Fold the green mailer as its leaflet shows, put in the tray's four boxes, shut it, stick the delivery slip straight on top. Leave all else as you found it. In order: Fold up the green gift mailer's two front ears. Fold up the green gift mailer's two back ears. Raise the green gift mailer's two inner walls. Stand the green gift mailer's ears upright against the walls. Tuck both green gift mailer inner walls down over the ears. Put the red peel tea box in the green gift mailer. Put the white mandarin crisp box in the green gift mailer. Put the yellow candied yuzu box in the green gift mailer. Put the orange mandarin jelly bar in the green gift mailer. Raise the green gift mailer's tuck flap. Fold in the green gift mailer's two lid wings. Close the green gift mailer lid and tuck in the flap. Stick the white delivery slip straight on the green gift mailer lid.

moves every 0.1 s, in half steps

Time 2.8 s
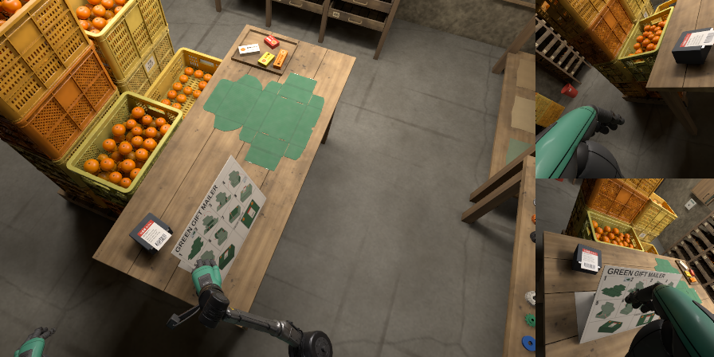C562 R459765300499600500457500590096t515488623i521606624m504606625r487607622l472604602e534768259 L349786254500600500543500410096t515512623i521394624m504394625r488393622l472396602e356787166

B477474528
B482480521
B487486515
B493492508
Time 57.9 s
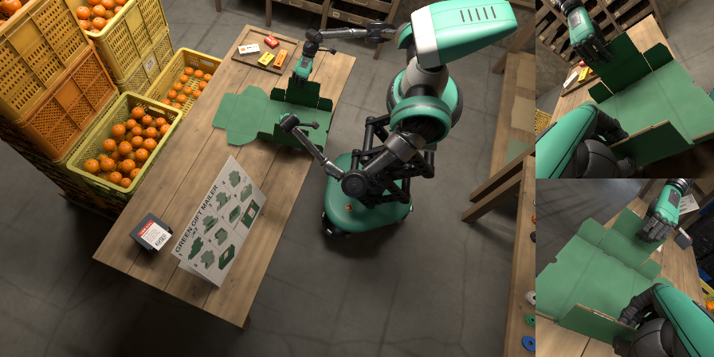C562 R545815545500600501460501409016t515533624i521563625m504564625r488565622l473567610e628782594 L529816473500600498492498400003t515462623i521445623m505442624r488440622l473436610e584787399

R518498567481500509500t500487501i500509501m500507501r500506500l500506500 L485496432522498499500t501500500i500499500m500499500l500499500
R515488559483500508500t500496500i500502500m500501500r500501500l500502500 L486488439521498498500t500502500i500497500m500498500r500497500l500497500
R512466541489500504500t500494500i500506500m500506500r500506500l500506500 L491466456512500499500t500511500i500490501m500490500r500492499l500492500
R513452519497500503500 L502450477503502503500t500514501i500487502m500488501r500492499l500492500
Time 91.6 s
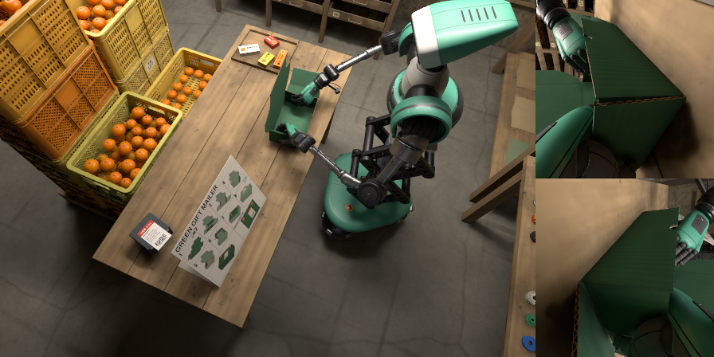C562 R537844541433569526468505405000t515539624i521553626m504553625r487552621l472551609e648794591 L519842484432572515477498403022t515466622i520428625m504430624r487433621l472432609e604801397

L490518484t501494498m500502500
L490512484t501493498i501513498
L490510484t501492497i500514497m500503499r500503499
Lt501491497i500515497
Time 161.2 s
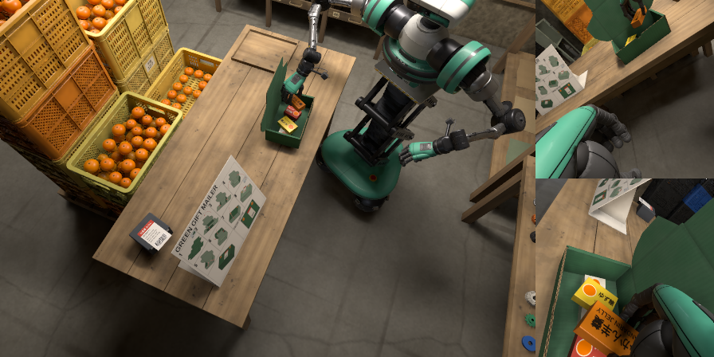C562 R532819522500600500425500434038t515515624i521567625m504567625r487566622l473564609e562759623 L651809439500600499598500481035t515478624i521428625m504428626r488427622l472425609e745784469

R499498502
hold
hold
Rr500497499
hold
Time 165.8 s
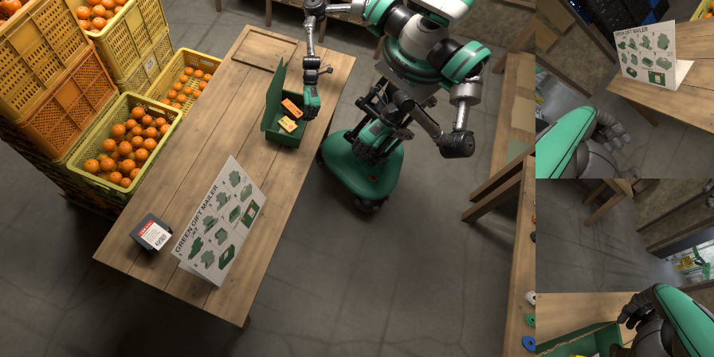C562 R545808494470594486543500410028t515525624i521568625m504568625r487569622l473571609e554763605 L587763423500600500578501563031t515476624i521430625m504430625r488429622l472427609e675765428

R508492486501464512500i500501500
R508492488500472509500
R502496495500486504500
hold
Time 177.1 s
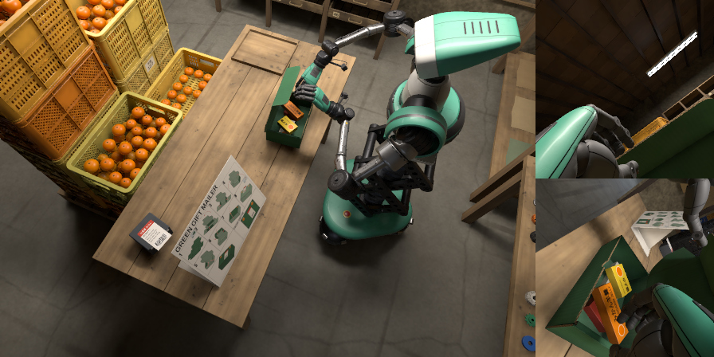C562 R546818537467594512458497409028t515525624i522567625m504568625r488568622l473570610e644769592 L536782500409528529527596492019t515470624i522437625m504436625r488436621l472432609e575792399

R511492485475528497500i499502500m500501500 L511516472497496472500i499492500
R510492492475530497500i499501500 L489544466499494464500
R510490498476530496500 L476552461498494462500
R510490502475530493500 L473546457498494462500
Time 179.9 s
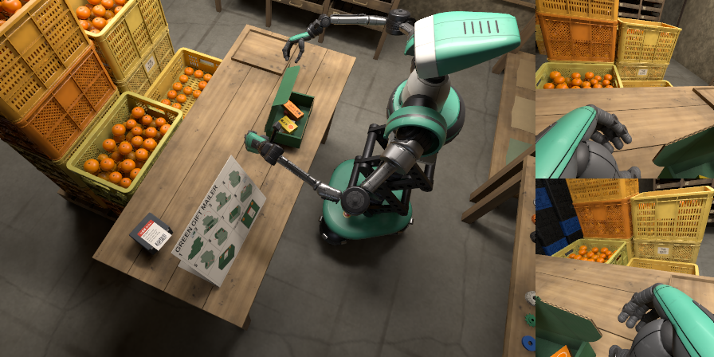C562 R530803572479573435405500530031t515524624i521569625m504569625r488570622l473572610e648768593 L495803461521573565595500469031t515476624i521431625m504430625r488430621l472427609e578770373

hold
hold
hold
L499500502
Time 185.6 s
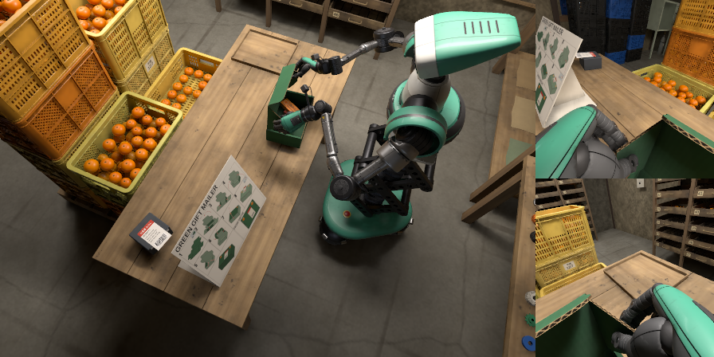C562 R532803547434573483474499597006t518539624i520561627m505557626r488552620l473554609e636782582 L514804481455573551575500566006t518463623i516440626m504444625r488449620l472447609e576790395

R513502530498474499500t498494499i501502499m500504499r500508500l500509500 L493500471500524500500t497508501i501497500m500493500r500490501l500489500
R534502535498474499500t498492500i501504499m500506500r500511501l500509500 L507500455502526501500t498509501i503495500m500493500r500486501l500489500
R546498538501472498500t498497500i501501499m500502500r500505501l500504500 L515498443501528498500t498504500i503497499r500494501l500494500
R543492537502470495500t499492501i501507500m499508500r500509501l500509500 L511494441499530497500t499508500i503491500m500492500r500490501l500490500e528434409
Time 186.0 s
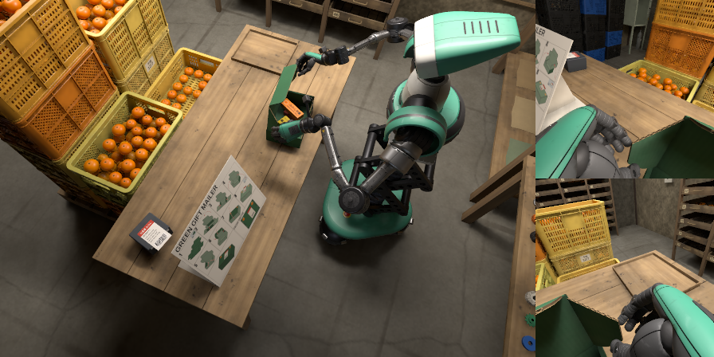C562 R539803554440574470456500590020t516530624i521566625m505565626r487565621l472566609e650776590 L515804472466574559586500551025t516473624i520433625m504434625r488433621l472432609e581783379

R523484537502468490500t499496501i500503500m499504500r500504501l500505500 L494486451496532494500t499503500i502497500m500497500r500497500l500496500e519426425
R501480538500466485500t500492500i500507500m500508500r500508500l500509500 L471480463493534490500t500507500i501493500m500494500r500493500l500493500
R486476535500466485500t500497500i500502500m500502500r500503500l500503500 L456476471493536490500t500504500i500496500r500496500l500496500
R484482530499464487500t500492500i500507500m500507500r500507500l500507500 L457478478495536491500t500508500i500493500m500493500r500492500l500492500
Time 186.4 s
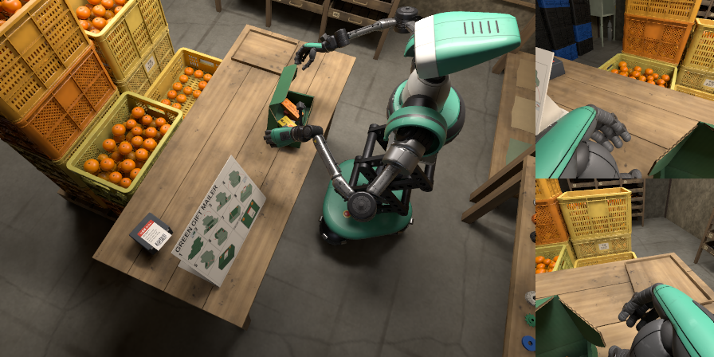C562 R539799561456579457435505576034t515523625i521572626m504571625r487572621l473574609e656766595 L510801465486578561596496527039t515480624i521426625m503427625r488426622l472425609e583770368

R487484523498464490500t500497500i500502500m500502500r500502500l500502500 L465478484497536492500t500503500i500498500m501497500r500497500l500497500
R489488519499464493500t500493500i500507500m500507500r500507500l500507500 L474480488498536495500t500505500i500495500m501495500r500495500l500494500
R491492516497464497500t500498500i500502500m500502500r500503500l500503500 L479486493500534496500i500497500l500497500
R491496511495466498500t500494500i500506500m500506500r500506500l500506500 L483492499502534496500t500504500i500495500m500495500r500495500l500495500
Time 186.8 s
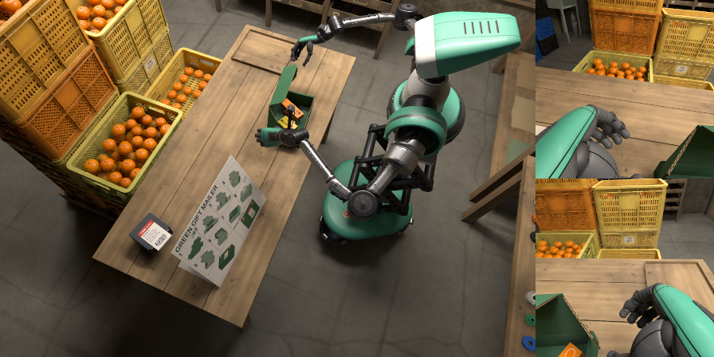C562 R538797564472580446418510556045t515517625i521577626m504577626r487578621l473580609e655763596 L505797463506578562600492502049t515485624i521421625m504421626r488421622l472418609e582765367

R490498508494468499500t500497500i500502500m500502500r500502500l500502500 L485496504504534500500t500503500
R487502505493466501500t500494500i500505500m500505500r500505500l500505500 L486498507504534500500t500504500i500497500m500496500r500496500l500497500
R486506502494466504500t500497500i500502500m500502500r500503500l500502500 L487502509505534498500t500504500i500497500m500497500r500497500l500497500
R486508502494466504500t500496500i500504500m500504500r500504500l500504500 L490506513507534499500i500497500m500497500
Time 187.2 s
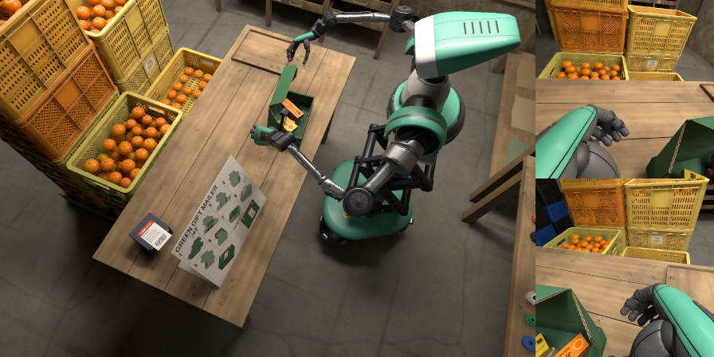C562 R535797565486576437406510534055t515512625i521582626m504582626r487582622l472585609e651765595 L503797465523576561597491476058t515490624i521417625m504417626r488416622l472414609e579767370

R484510497491466505500t500497500i500503500m500503500r500503500l500503500 L492510518508534501500t500502500r500498500l500498500
R481512494490464507500m500503500 L491516520510534502500
R476518489490464508500 L491520525513534501500
R470522489491464511500 L491526529514536502500
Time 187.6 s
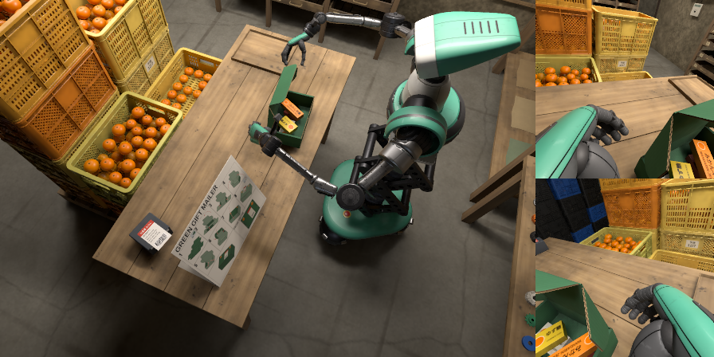C562 R531800563500571429401507508060t515509625i521584626m504585626r487585622l472588609e642770591 L502800470538571560587494452060t515491624i521416625m504415626r488415622l472412609e574773378

R464528484490466513500 L491530533515536505500
R457532478487468514500 L491534535517534506500
R463528479490474513500 L493528530514526504500
R481516489495486506500 L497516516508514501500
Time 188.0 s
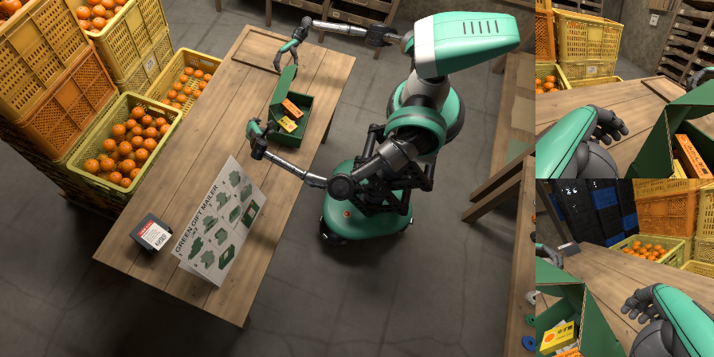C562 R524805558509565425401497486061t515509625i521585626m504585626r487585622l472588609e626775581 L501806476549565558575503434060t515491624i521416625m504415626r488415622l472412609e569779391

hold
hold
hold
L500500500
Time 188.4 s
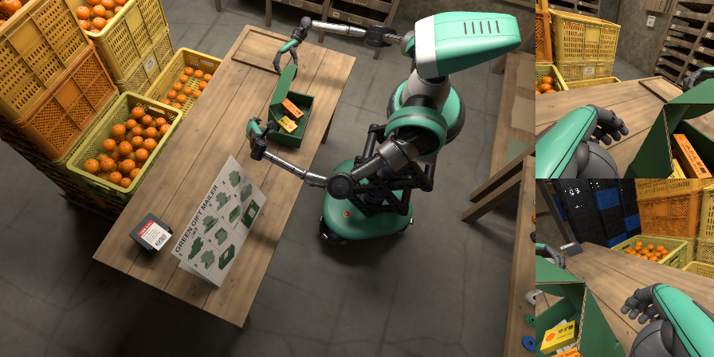C562 R524805559509565425401497486061t515509625i521585626m504585626r487585622l472588609e625775580 L501806476549565558574503433060t515491624i521416625m504415626r488415622l472412609e569780393

hold
R498502499
L500498500
hold
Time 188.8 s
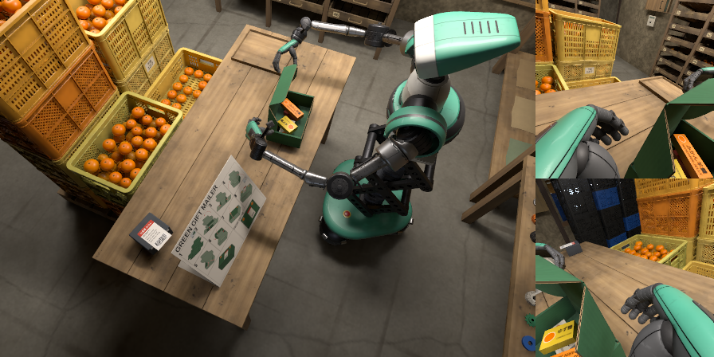C562 R524806558509565425401497486061t515509625i521585626m504585626r487585622l472588609e625775580 L501806476549565558574503433060t515491624i521416625m504415626r488415622l472412609e569780393

hold
hold
R493498477 L508500521
R489498456499498502500e497502497 L517500541500498500500
R496500446 L529500544
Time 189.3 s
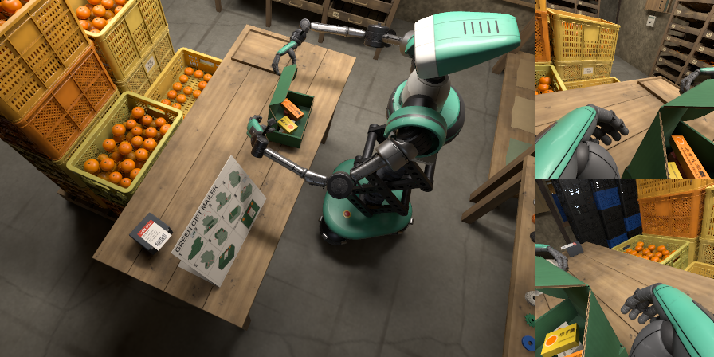C562 R522805554509565425401497485061t515509625i521585626m504585626r487585622l472588609e624775579 L502806480549565558575503433060t515491624i521416625m504415626r488415622l472412609e569780394

R505500450 L534500537e507502490
R509500447 L536500541
R505500445t501500500 L533500543
R507502461501500503500 L526502529501500503500
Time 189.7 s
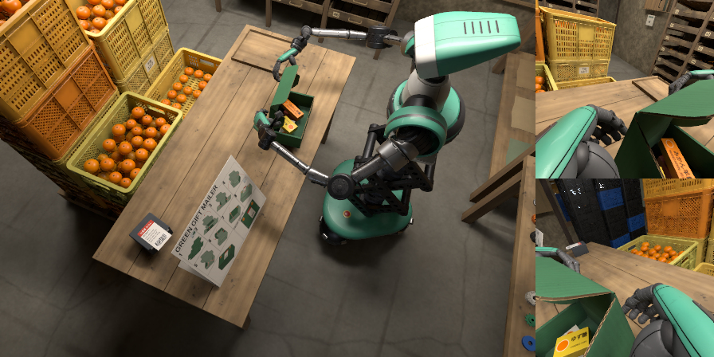C562 R523806543509565425401497485061t513509625i521585626m504585626r487585622l472588609e627777580 L509807489549565558575503434061t514492624i521416625m504415626r488415622l472412609e570781393

R509502480501500507500 L517502510503500508500t502500501
R519506491504500515500t503500500 L519506497503500517500
R526512490506500525500 L527512493507500523500t503499500
R533518491508500530500 L535518491509500528500
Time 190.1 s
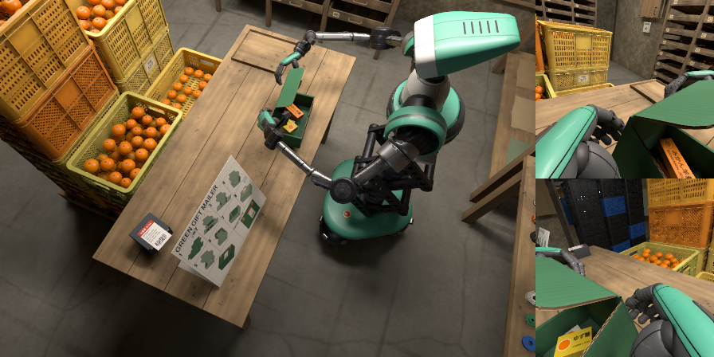C562 R526808540502568427402487484061t514509624i521585626m504585626r487585622l472588609e633780582 L513808490541568560574513434061t514492625i521416625m504415626r488415622l472412609e574783388

R535520490508500530500t502500500r500501500 L535522491508500530500i500499500m500499500
R533524491508500530500 L531526490508500532500
R529528493509500533500t502499500i500501500 L527530488509500533500t501501500r500499500
R527532494509500533500 L525534489510500531500
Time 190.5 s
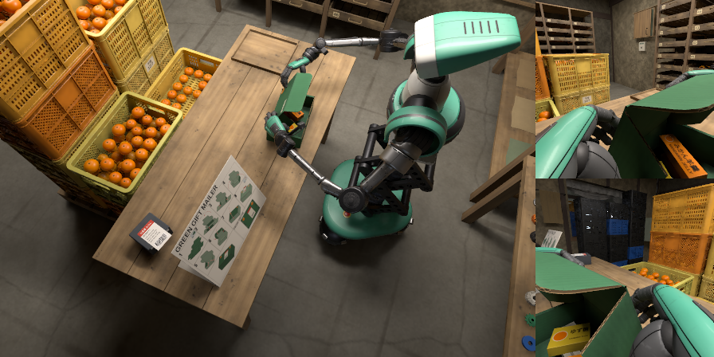C562 R532812539488572431407469483062t515508624i521586626m504585626r487586622l472588609e645786583 L518813488527572564569532435062t516491624i521413625m504415625r488415622l472412609e583788382

R524532495508500530500t501499500i500499500m500501500l500501500e544528491 L522528486509500528500
R519530497507500527500e536526488 L506502472504500520500i500502500
R516528498507500523500 L491472456499500506500t500502501i500502500m500499500r500499500l500499500
R512524499505500518500i500496500 L482452457490498498500t500501500i500501500
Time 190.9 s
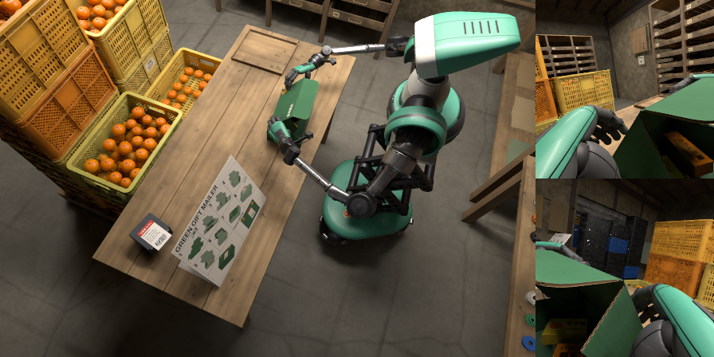C562 R536818539470571436417448481066t516507624i521590625m504587626r487586621l472589609e653791580 L520814482514572568563546437063t516492624i521414625m504414625r488414622l472412609e589789377

R507522499503500512500i499494500 L484450467481498494500t499502500i500498500m500498500r500498500l500498499
R503516499t500504500i499497500r500497500l500497500 L486448478471498491500m500498500r500498500
R502510501502500501500t500509500i499495501m500498500l500496500 L488448488467496491500t499502500i500497500m500497500r500497500l500497499e459434488
Rt499511500i499494501m500497500 L493450497464492492500t500502500l501500500
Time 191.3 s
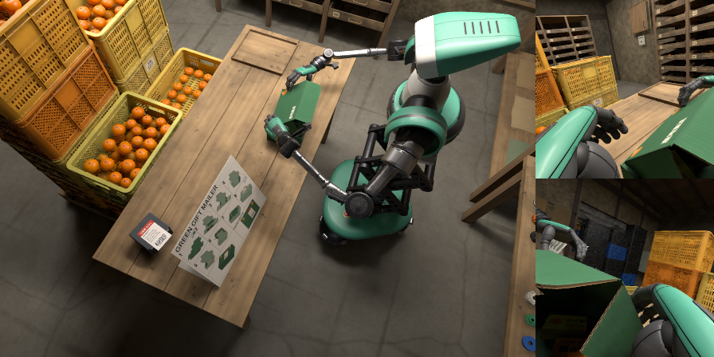C562 R537820538465570438420443480064t516510624i521590625m504588626r487584622l473585610e655794578 L517804476517583553566530431067t515494624i521412625m504412625r488411622l472409608e582776372

R500508500t499508500 L502452505464490492500t500503500i500497500m500498500r500498500l500499500
Rt500504500i500495500 L512454517466486493500m500498500r500498500l500498499
Rt501499500i500496500m500498500 L520458529467482496500t500503500i500497500m500497500r500498500
Rt501498500i500497500 L530468544469480497500t500503500i500497500m500497500r500497500l500497499
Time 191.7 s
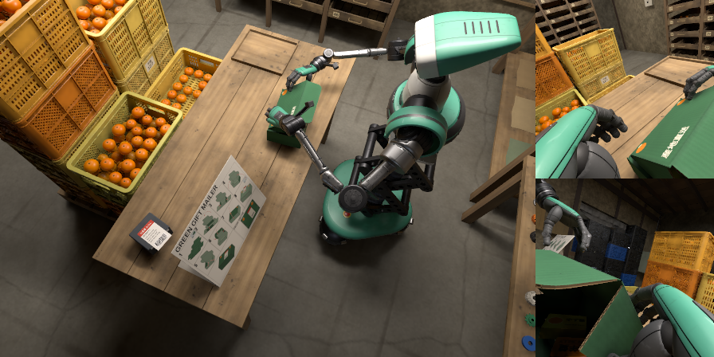C562 R537820539465570438420443480059t515514624i522590625m504587626r487583622l473585609e655794578 L519795478516593532574510433073t515497625i521409625m504409625r487409622l473409609e575770376

Rt501497500m500499500 L541476556470476499500t500503500m500497500r500497500
Ri499498500 L551486567473474501500i500498500r500497500l499495498
Rt501497500 L559494573475472502500m500498500
L566504578476470500500t500501500i500499500
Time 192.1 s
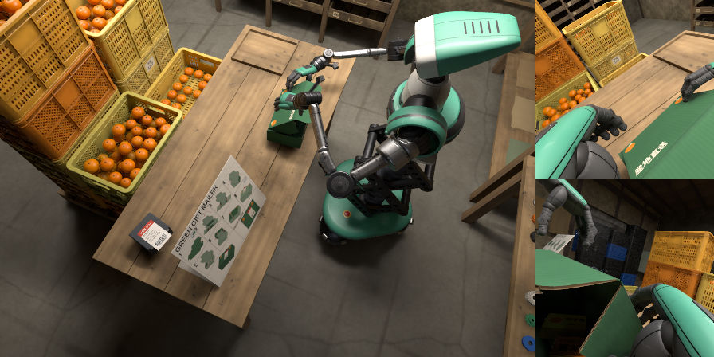C562 R536820539465570438420443480062t515512624i521590625m504587626r487583622l473585609e655794578 L529792490511598515585498448079t515500624i521406625m504406625r487405622l473406607e565771391

L569512581476468500500
Ri500498500 L569520581473470501500e466502628
Rt500497500 L566524574476474500500e480498623
L541516545485484500500
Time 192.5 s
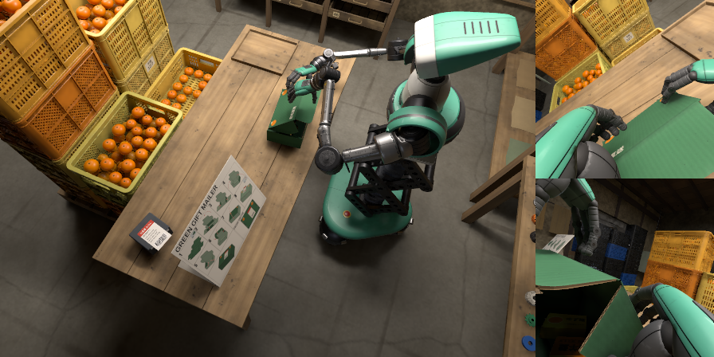C562 R536820539465570438420443480062t515512624i521590625m504587626r487583622l473585609e655794578 L543795506509600500595492469080t515501624i521406625m504405625r487405622l473406607e559772416

L515506516
L501500498
L499500497500500500500
hold
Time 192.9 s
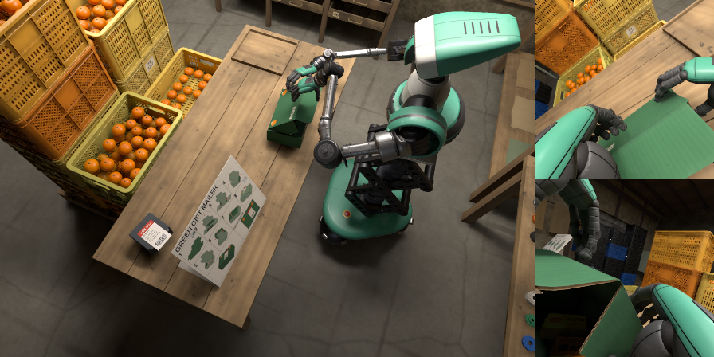C562 R536820539465571438420443480062t515512624i521590625m504587626r487583622l473585609e655794578 L545796508509600497596491472080t515501624i521406625m504405625r487405622l473406607e559772420

L497502501499500497500t500503500i500497500m500497500r500497500l500496498
R501506498 L488512501498500490500
R501508498 L479526502497500483500t500501500m500499500r500499500
Rt500496500r500501500l500501500 L489536500497500492500l499497499
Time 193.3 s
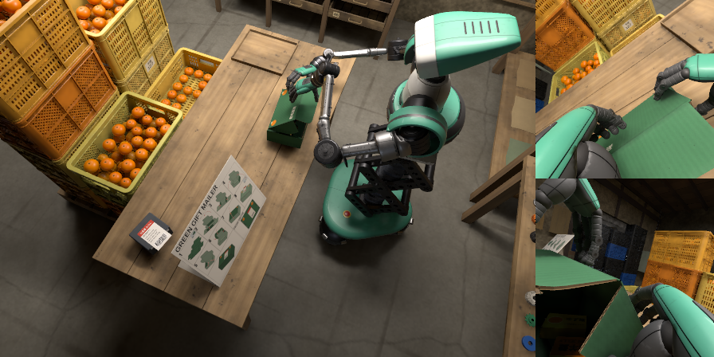C562 R536820539465571438420443480062t515512624i521590625m504588626r487583622l473585609e655794578 L543799508515599496595484472085t515504624i521403625m504403626r487403622l473405607e559772421

Rt500495500m500500499r500503500 L506540496501500507500t500498500i500503500m500502500r500502500l499499500
Rt500494500r500505500l500503500 L521544492507500523500t500496501m500501500r500502500
Rt500493500i500497500l501502500 L526544492510500531500t500489501i500506501m500503500r500503500l500502501
R501508498498498499500t500491500 L521538492510500535500t500493501i500503501m500501500r500505500l500503501
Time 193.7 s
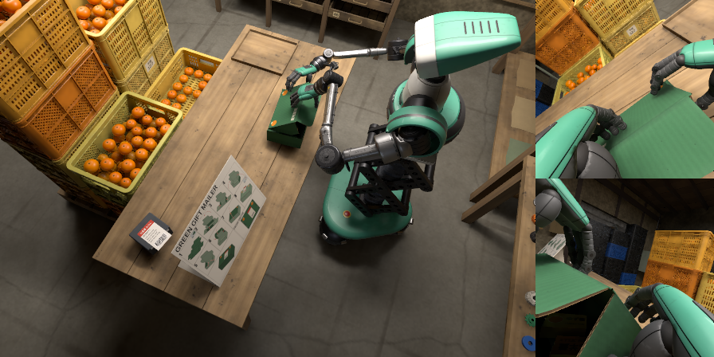C562 R537820539466571438420443480060t515513624i521588625m504587625r487587622l473588609e655794578 L546807507502600500596498472080t515500625i521405626m504405625r487405622l473405607e561777416

Rt500490500l500502500 L513528495510500535500t500494500m500502500l500503501
Rt500489500 L505522498510500535500i500503500r500503500l500502501e506508483
Rt500487500m500500501 L501522498510500537500r500502500
Rt500486500l500501500 L498520499510500537500t500497500i500503500m500502500r500502500l500502501
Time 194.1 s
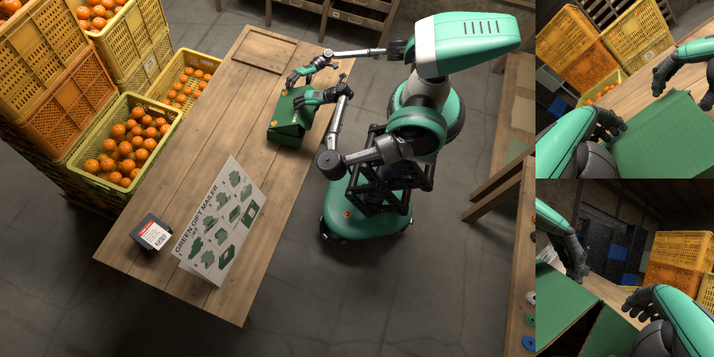C562 R536820539466570437420443480060t515512624i521587625m504588625r487588622l473590609e655794578 L546812507476597507593526473072t515495625i521408626m504406625r487410622l473407608e563779413

Rt500485499 L497518501510500537500t500496500i499503500m500503500r500503500l500503501
R501508498t500484499 L495514502509500535500i500503500m500503500r500503500l500503501
Rt499484499 L493512501509500533500t500497500i500503500m500503500r500503500l500503501
Rt499483499 L493510501508500530500t500497500i500503500m500503500r500503500l500503500e503504499
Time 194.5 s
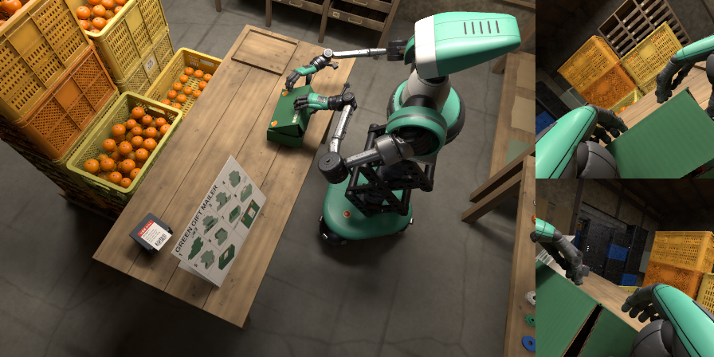C562 R536820538466570437420443480062t516510625i521587625m504588626r487588622l473590609e654794578 L545814508453587514583549475066t515492625i521412626m504410625r488413622l473411609e565782412

Rt499483498 L493510501508500526500t500496500i500503500m500503500r500503500l500503500
Rt499482498 L492508503507500523500t500496500i500503500m500503500r500503500l500502500
L493508501505500522500t500496500i500503500m500503500r500503500l499502500
Rt499482498 L493508501505500522500t500496500i500503500m500503500r500503500l500503500
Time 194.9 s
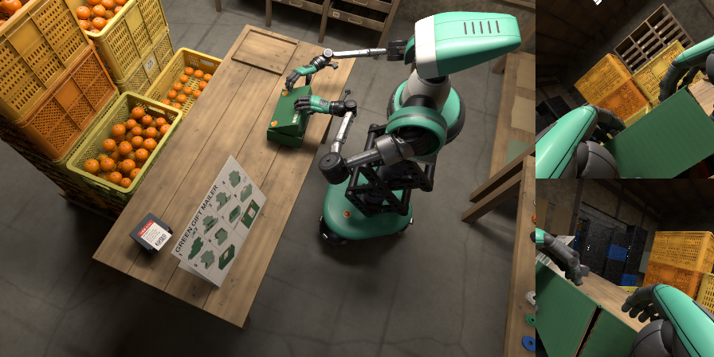C562 R536820538466570437420443480064t516509625i521587625m504588626r487588622l473590609e654794578 L543815508439577519574564478059t515488625i521415626m504413625r488417622l473415609e565783412

R503512499501500498500t499480497i500501500m500501499r500501500 L493512501504500520500
Rm500501500 L498516499502500514500
Rt498479497i500502501m500502500r500502500l499502499 L501516498t500496499i500503499m500503499r500503500l500503500
Ri500502500 L505520498498498495500
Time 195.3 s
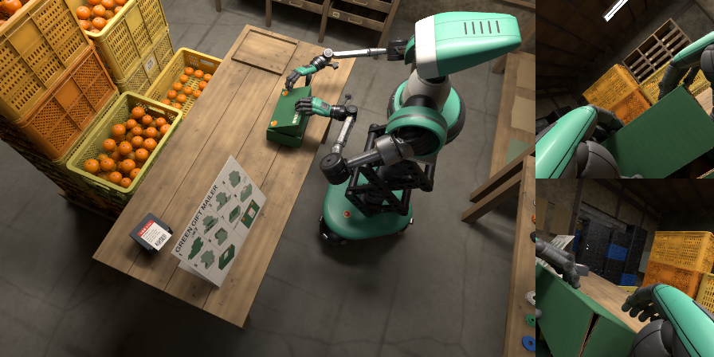C562 R536820538466570438420443480067t516507625i521589625m504589625r487589622l473590609e654794578 L543817508432570520567571480054t515485625i521417626m504416625r488418622l473418609e566785413

R504512502t497480496m500502500r500502500l499503499 L508520497497498483500t500495500i500505500m500504500r500501500l500503500e499500497
R509502515i500501500 L510514493495500478500t500494500i500505500l500502500
R514488533t497480495i500501500 L508508493493500477500
R515476549t495484496i500501500m500501500r500501500 L507504490493498477500r500501500
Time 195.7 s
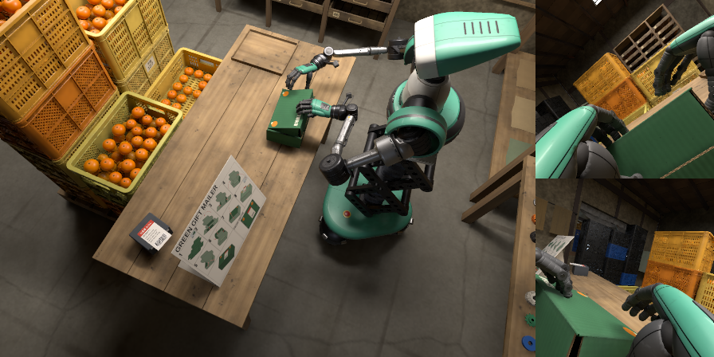C562 R538819541466571438420444480082t516494623i521591625m504590625r487591622l472591608e656793580 L546820507442579518576561477050t515483624i521418625m504417625r488419622l473421609e566785412

R515464555t498501500l500502499 L509502489493498477500t500498500l500501500
R519456564t500510503 L510502487495500478500t500502500i500501500m500501500
R520452566t501512503 L509502489495500478500
R513466545t501508502e509476519 L509502491493500477500t500503500i500499500m500499500r500499500l500499500
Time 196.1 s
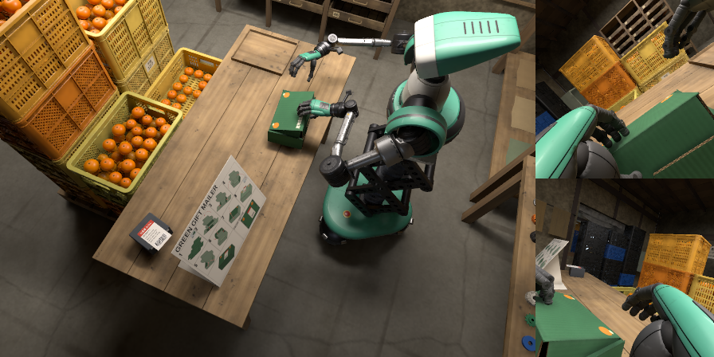C562 R542810554466571438420443480078t514498624i521591625m504591625r487591622l473590609e660788584 L548821505455588514585547475050t515482624i522418625m505417625r488419622l473422609e566784409

R505486518t501505501 L508504493492500474500i500501500m500501500r500499500
L507508494492500470500t500502500i499500500m500501500e494490499
L508510497491500467500t500504500i500498500m500499500r500497500l500497500
L508514497491500467500t500511500i500491500m500493499r500491500l500489500
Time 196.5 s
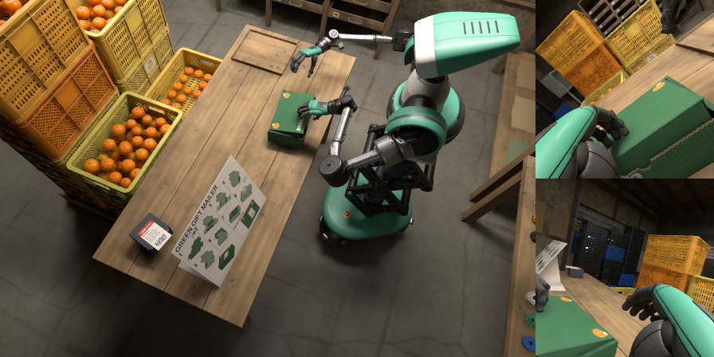C562 R542808556466570438420443480074t515502624i521591625m504591625r487591622l473590609e660786585 L550822503474596508592527472055t515485624i521416625m505414626r488418622l473420609e565783409

L511520496491498467500t500505500i500497500m499499499r500497500l500495500
L508524497494498475500t500508500i500495500m499495500r500495500l500496499
L505524498495500487500t500507500i500495500m499494500r500495500l500494498
R498500499 L503516499498500495500i500496500l499493498
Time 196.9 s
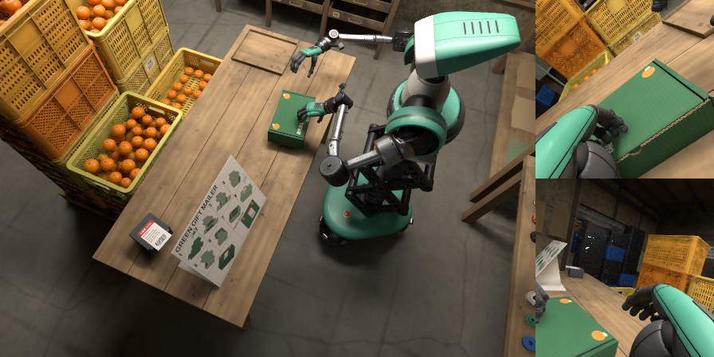C562 R542808556466570438420443480074t515502625i521591625m504591625r487591622l473590609e660786585 L553827502491600502596509472072t515495624i521409626m504407625r488410622l474414610e566784409

Li500499500l499493498
L500502500m500496501l499497499
hold
R498500499499500497500t500502500i500497500m500497500r500497500l499500500 L498496499m500497501
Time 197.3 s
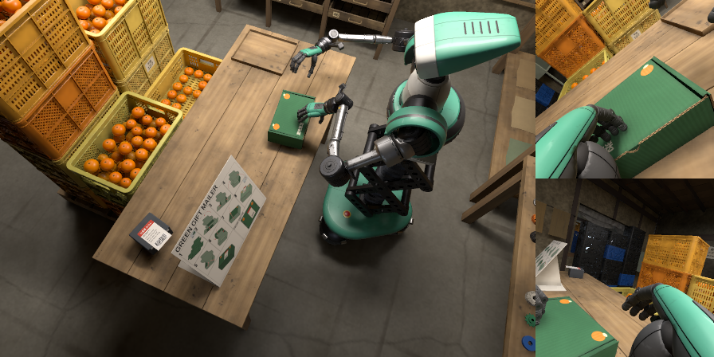C562 R542808556466570438420444480074t515502625i521591625m504591625r487591622l473590609e660786585 L553827502491600502596509472077t515498624i521407626m504405625r488408622l472406608e566784409

R492496494493502486500t500504500m500499500 L496460498
R483490488488506473500t501513500i500493500m500496499r500495500l500498500 L492422494t500498500i500502500m500503500r500502500l500502501e484470497
R478486486487508466500t500503500i500496500m500496500l500499500 L475414473i500503500e483460475
R480486486485508465500t500505500i500496500m500497500r500494500l500497499 L458430448t500496500i500505500m500505500r500504500l500504501e492460446
